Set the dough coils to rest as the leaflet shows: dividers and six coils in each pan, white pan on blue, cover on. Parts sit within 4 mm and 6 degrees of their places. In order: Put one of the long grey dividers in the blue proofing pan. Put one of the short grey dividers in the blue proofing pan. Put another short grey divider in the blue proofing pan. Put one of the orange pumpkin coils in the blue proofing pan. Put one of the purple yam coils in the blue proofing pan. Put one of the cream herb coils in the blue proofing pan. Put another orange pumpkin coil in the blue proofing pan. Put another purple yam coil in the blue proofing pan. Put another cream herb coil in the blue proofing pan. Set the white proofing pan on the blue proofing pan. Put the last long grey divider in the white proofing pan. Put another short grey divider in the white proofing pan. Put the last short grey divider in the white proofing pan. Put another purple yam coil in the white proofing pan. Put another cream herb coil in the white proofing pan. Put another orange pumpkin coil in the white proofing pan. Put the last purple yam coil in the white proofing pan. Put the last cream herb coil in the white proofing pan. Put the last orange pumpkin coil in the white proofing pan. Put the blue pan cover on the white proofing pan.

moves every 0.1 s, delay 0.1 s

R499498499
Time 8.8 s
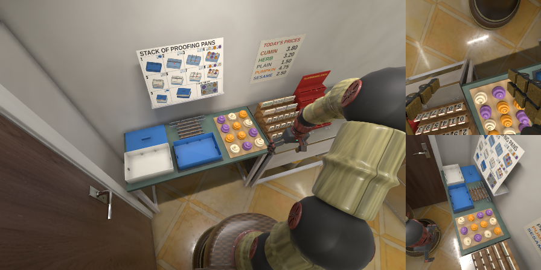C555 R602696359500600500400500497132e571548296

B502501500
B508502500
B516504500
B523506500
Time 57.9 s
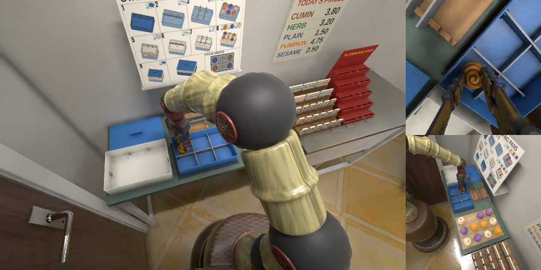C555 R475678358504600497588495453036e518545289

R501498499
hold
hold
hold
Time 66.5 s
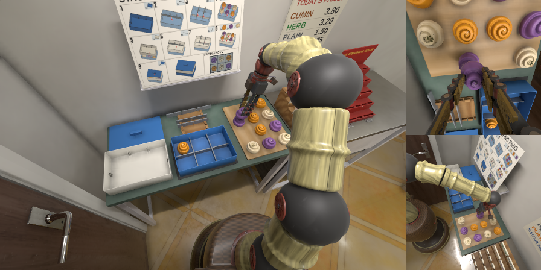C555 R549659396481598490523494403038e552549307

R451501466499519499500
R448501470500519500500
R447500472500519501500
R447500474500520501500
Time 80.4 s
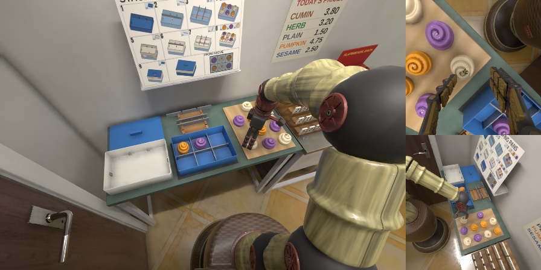C555 R556669360495600494453492412071e550537280

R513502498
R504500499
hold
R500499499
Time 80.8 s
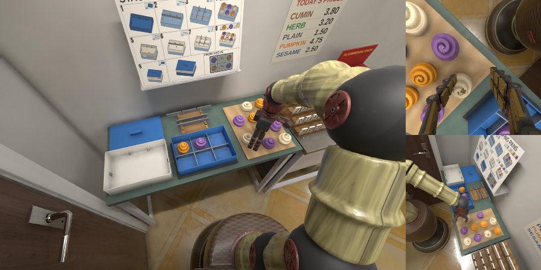C555 R561670360496600494452493412071e552537281

hold
hold
R496499513
R492499526
R491500530
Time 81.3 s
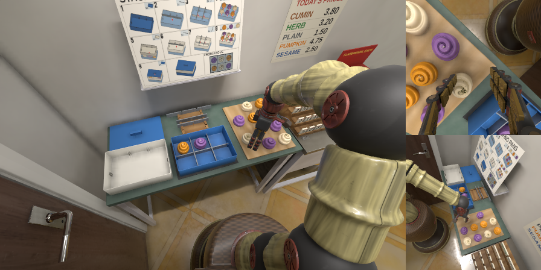C555 R561670362496600494452493412071e552538284

R492500525
R495498513
R499498503
R500498499
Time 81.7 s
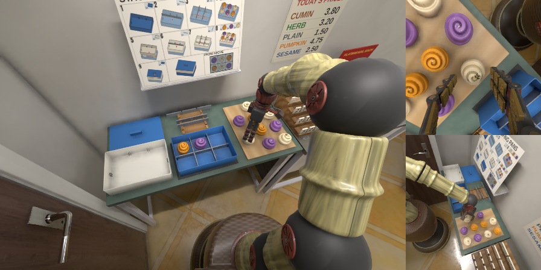C555 R557671372496600493452492413071e551541290

hold
hold
hold
hold
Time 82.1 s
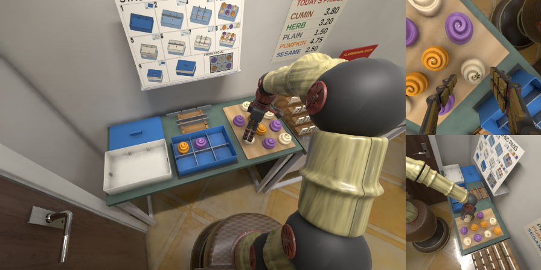C555 R557671372496600494452493412071e551541291

R501499499
hold
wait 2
R499506499
R498513498500499499500
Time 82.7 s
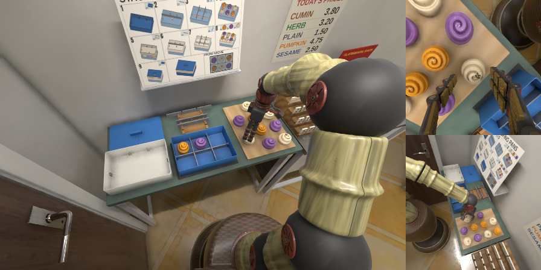C555 R557671372496600494452493412071e551541291

R499516498
R499513499
R500507498
hold
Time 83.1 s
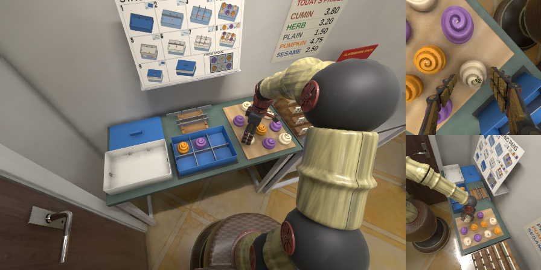C555 R557678372497600493453493412071e551543294

hold
R500498500500500500464
R500499500
hold
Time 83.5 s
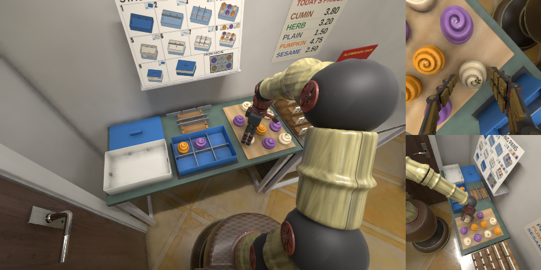C555 R557678372497600494453493412071e551543294

hold
hold
hold
hold
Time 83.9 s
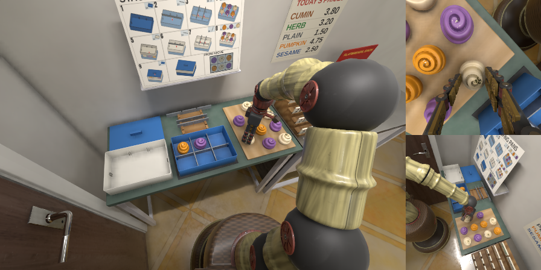C555 R557678372497600494453493412047e551543294

hold
hold
R501499499500500500497
hold
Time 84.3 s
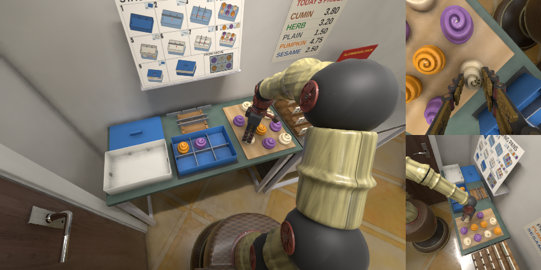C555 R557678372497600494453493412037e551543294

hold
hold
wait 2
R500488499
R500475499
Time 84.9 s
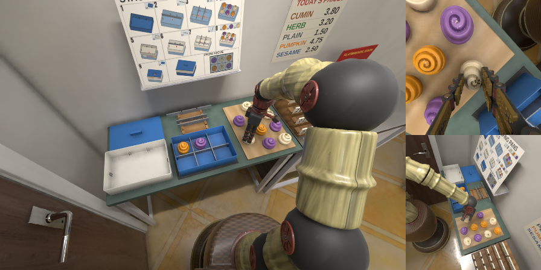C555 R557678372497600493453493412036e551543294

R497463499
R490460499
R473469500500501501500
R457482500500502501500
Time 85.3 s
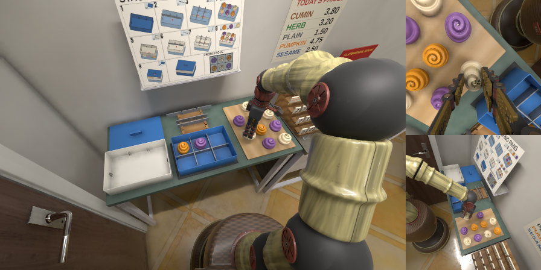C555 R555665371497600494453493412036e550539288

R447494500500503500500
R445499500500503500500
R447501500500502501500
R453500500500502502500
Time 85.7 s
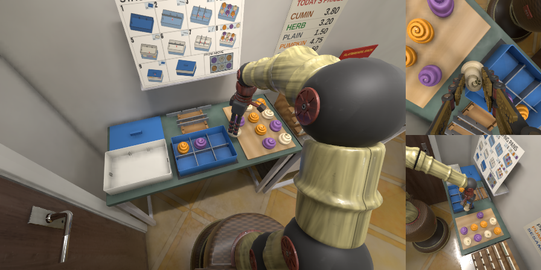C555 R534661372497600494450494414036e543538286

R464500499
R477500499500501501500
R489499500
hold
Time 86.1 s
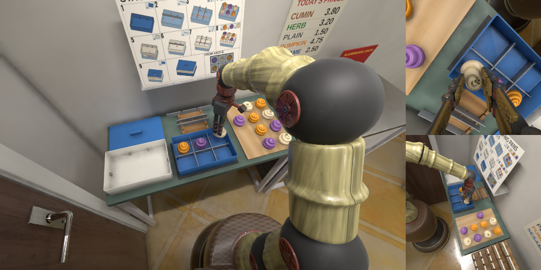C555 R518662372497600494448493415036e538539287

R501498499
hold
hold
hold
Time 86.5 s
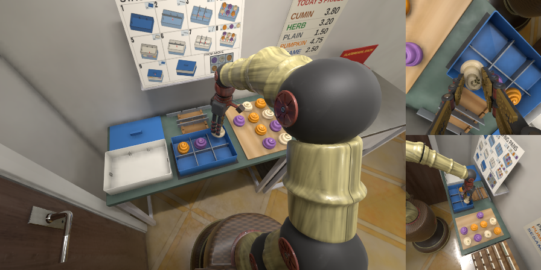C555 R517662372496600494448493415036e538539287

R502509499
R502521499
R502530498
R501530499
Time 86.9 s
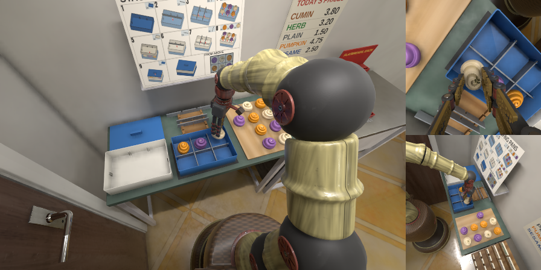C555 R517667372496600494448493415036e538540290

R501525499
R501518499501500500533
R501508498
R500501499
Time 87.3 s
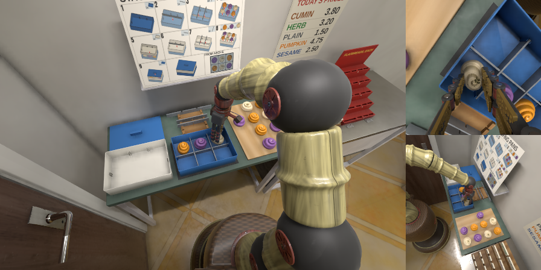C555 R518678372496600494448493415036e537544295

hold
hold
hold
hold
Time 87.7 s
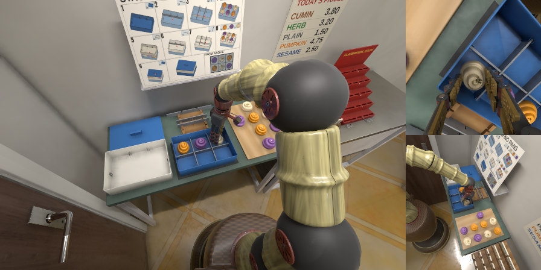C555 R517679372496600494448493415052e537544295

hold
hold
hold
R501498499
R501496499
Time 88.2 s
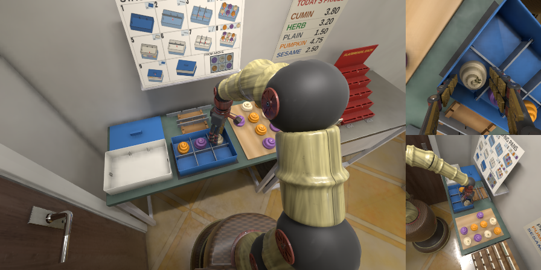C555 R517679372496600494448493415069e537544295

R501492499
R501488499
R501486499
R501485499
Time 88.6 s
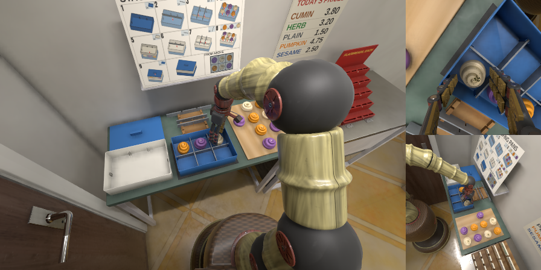C555 R517676372496600494448493415069e537543294

R501485499
R501490499
hold
R501499499
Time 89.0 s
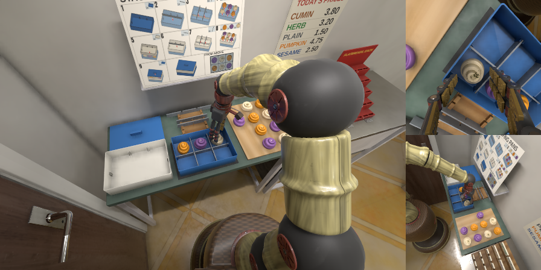C555 R517671372496600495448493415069e537541291

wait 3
R501498499
hold
R501498499
hold
hold
R503488499
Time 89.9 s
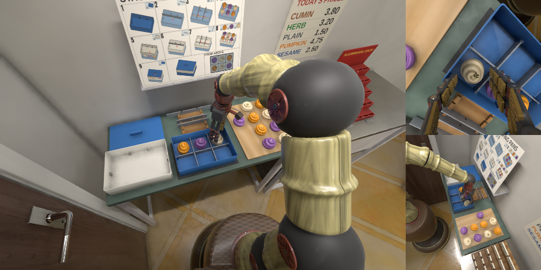C555 R517671372496600494448493415069e537541291

R508478500500502501500
R524477504500508500500
R540483509500514500500
R550492512500517500500
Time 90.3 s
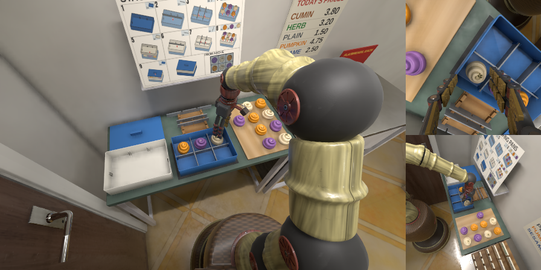C555 R524664373496600495441493419069e540539289

R554498512500519500500
R555501512500519499500
R555501512500519499500
R554504512500519499500
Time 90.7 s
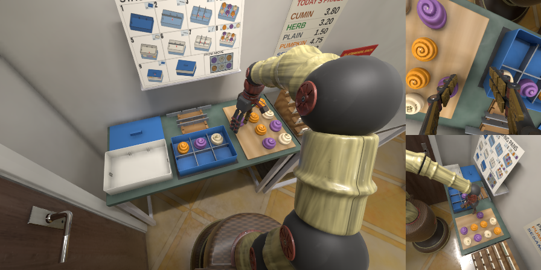C555 R546664379494600496421493439069e547540291

R554508511500519499500
R550512510500518499500
R545513510500516499500
R534510507500512499500
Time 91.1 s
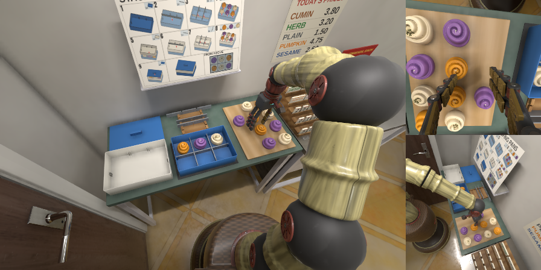C555 R568668384492600497408492462069e555543297

R522507504501508499500
R510502502
hold
hold
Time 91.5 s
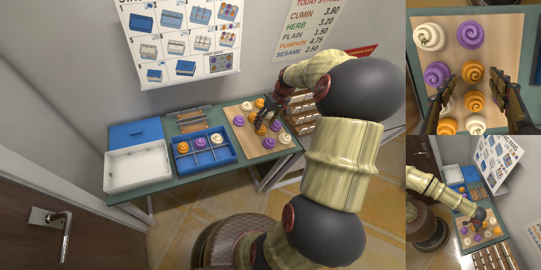C555 R576671386493600498404492472069e560546300

R499499499500500500500
R500499499
R500500499
R500506499
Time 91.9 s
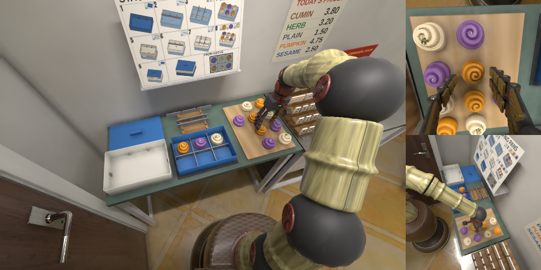C555 R576671386493600498404492472069e560546300

R499513499
R498516499
R498514499
R499507499500500499500
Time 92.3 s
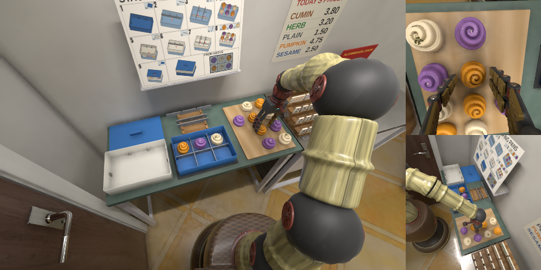C555 R576677386493600498404492472069e560548302

hold
R500498499500500500500
R500498499500500500466
hold
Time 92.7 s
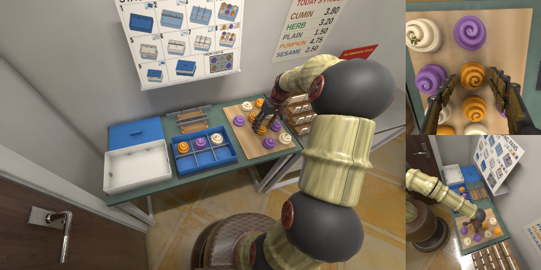C555 R576678386493600498404493472069e560549303

hold
hold
hold
hold
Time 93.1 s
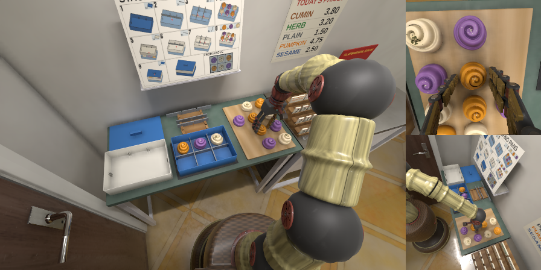C555 R576678386493600498404493472064e560549303

hold
hold
hold
hold
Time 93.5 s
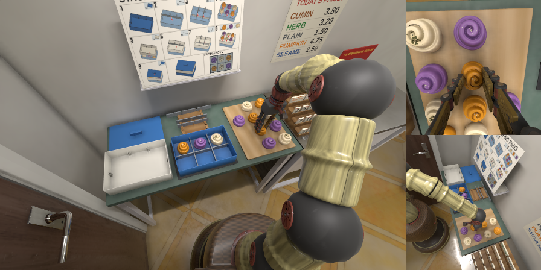C555 R576678386494600498404493472037e560549303

R500499499
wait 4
R499499499
hold
R499499499
hold
hold
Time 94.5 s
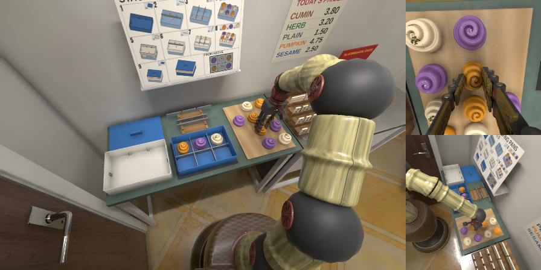C555 R576678386494600498404493472037e560549303

hold
hold
hold
hold
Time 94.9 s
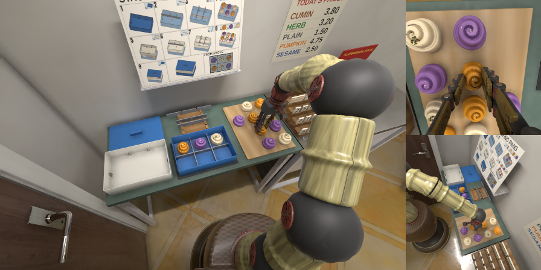C555 R576678386494600498404493472037e560549303

hold
hold
hold
R500487499
R500473499
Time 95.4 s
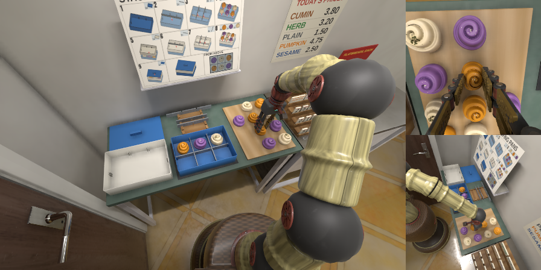C555 R576678386494600498404493472037e560549303

R500459499
R497454496500501500500
R485459489500506500500
R471471480500512500500
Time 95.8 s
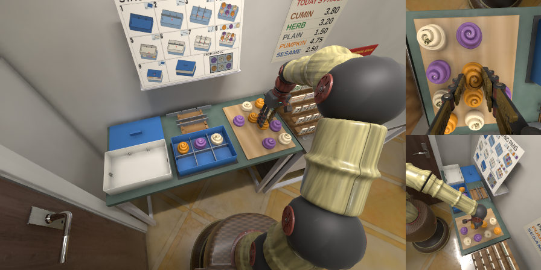C555 R575664385494600498404493472037e558543297

R459487472500517500500
R453498468500520500500
R451504466499521501500
R451505466499521501500
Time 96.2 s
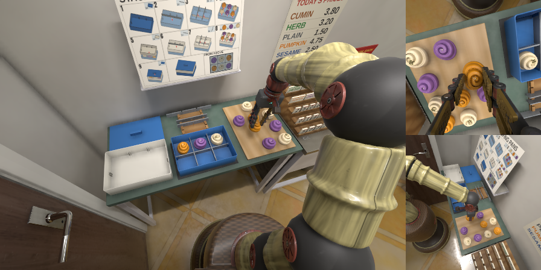C555 R560657375494600500400494495037e552537284

R451505466500521501500
R451505465500521501500
R454504467500520502500
R458503470500519502500
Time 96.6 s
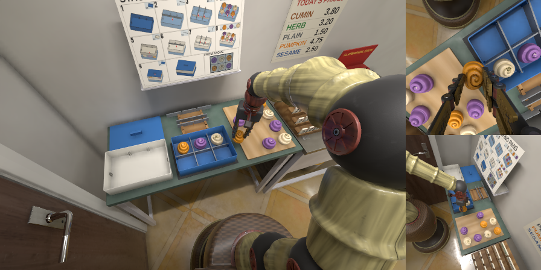C555 R539660361495600502404494526037e546533271

R468502477499514502500
R479502484499509502500
R490501492500505502500
R497499497500502501500
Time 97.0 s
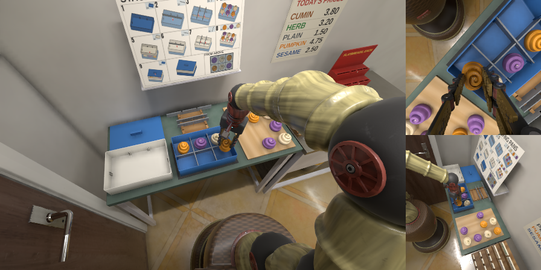C555 R525662351494600504412493546037e544532264

hold
hold
hold
hold
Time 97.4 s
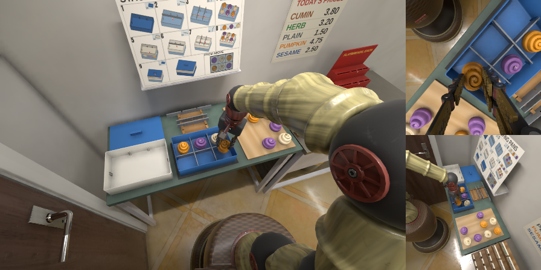C555 R524662350494600504413493548037e543532263

R502498499
hold
hold
hold
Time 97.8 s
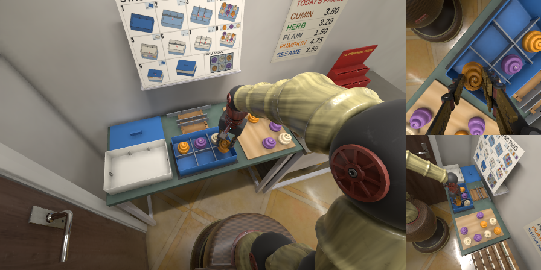C555 R524662350494600504412493548037e543532263

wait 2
R502509498499500499500
R503520498
R502529499499499499500
R501531499500499499500
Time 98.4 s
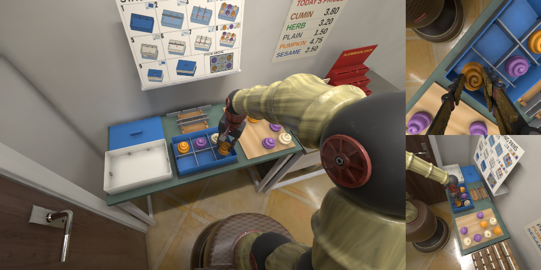C555 R524668350495600502412494548037e543533267

R501526499500500499500
R501518498500500499532
R500508499501500500500
hold
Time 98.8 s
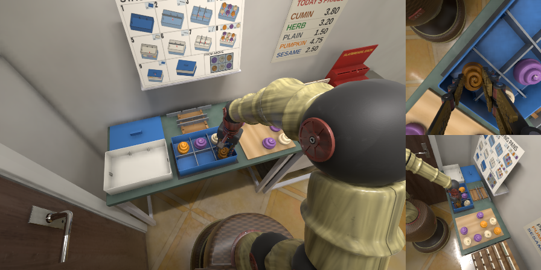C555 R524679350496600501412496547037e541536274

hold
hold
hold
hold
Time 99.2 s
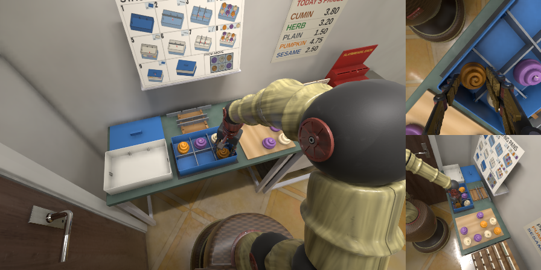C555 R524679350496600502412495547059e541536274

hold
hold
R501496499
R501492499
